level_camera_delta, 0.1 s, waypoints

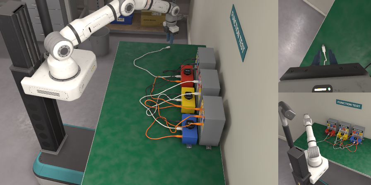R 198 1032 1619, 0 100 0, 52 0 -86, 25. Base. Camera 1090, 0 68 73, 100 0 0

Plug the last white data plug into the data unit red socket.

R492535499500492500500 B500500500
